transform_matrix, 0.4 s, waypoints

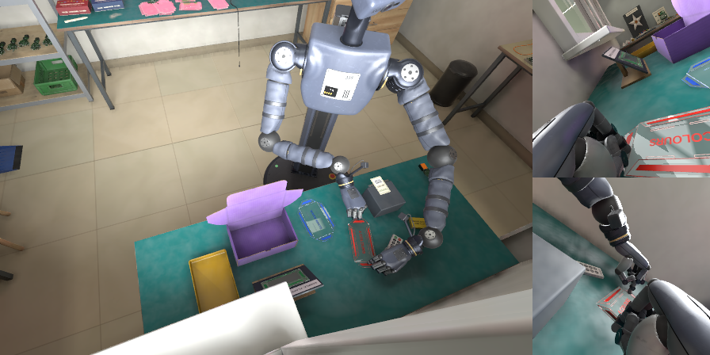R 487 173 815, 29 26 -92, 79 47 38, 0, tips 21 44 80, 17 46 124, 6 44 74, -10 41 66, -22 39 60. L 654 234 791, 12 -37 -92, -65 68 -35, 0, tips 22 -44 80, 17 -48 125, 6 -44 74, -10 -40 66, -22 -39 60. Base. Camera 1010 -158 1784, -54 -5 -84, -18 98 6
right matrix: -0.533 0.795 0.291 0.487 0.843 0.470 0.262 0.173 0.072 0.385 -0.920 0.815; gripper: 0.000; thumb: 0.021 0.044 0.080; index: 0.017 0.046 0.124; middle: 0.006 0.044 0.074; ring: -0.010 0.041 0.066; little: -0.022 0.039 0.060
left matrix: -0.755 -0.645 0.115 0.654 -0.635 0.677 -0.373 0.234 0.163 -0.355 -0.921 0.791; gripper: 0.000; thumb: 0.022 -0.044 0.080; index: 0.017 -0.048 0.125; middle: 0.006 -0.044 0.074; ring: -0.010 -0.040 0.066; little: -0.022 -0.039 0.060
base: 0.000 0.000 0.000

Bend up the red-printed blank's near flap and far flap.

right matrix: -0.550 0.783 0.292 0.485 0.830 0.472 0.297 0.173 0.095 0.406 -0.909 0.795; index: 0.018 0.048 0.125; middle: 0.006 0.043 0.075; little: -0.023 0.039 0.059
left matrix: -0.754 -0.650 0.094 0.653 -0.635 0.686 -0.356 0.235 0.167 -0.329 -0.930 0.777; thumb: 0.022 -0.044 0.081; index: 0.016 -0.050 0.125; ring: -0.010 -0.041 0.067; little: -0.023 -0.039 0.059
